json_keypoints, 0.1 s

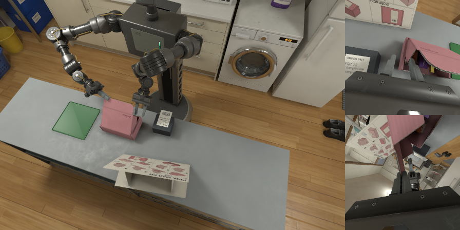R 501 -111 221, 16 95 -27, -74 -7 -67, 2. L 489 93 157, 65 2 -76, 10 -99 6, 36. Base. Camera 949 548 1261, -42 -21 -88, -41 91 -2
{"right": {"points": [481.4, -224.3, 254.4, 508.9, -109.7, 228.9, 492.5, -111.3, 214.0]}, "left": {"points": [411.6, 90.0, 248.0, 492.2, 64.8, 158.3, 486.5, 120.5, 155.0]}, "base": [0.0, 0.0, 0.000]}

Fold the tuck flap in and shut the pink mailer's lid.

{"right": {"points": [482.7, -222.0, 253.9, 509.3, -107.6, 227.6, 494.5, -109.0, 214.2]}, "left": {"points": [444.9, 137.5, 262.9, 514.3, 95.4, 167.5, 511.4, 167.0, 160.9]}, "base": [0.1, 0.0, 0.001]}
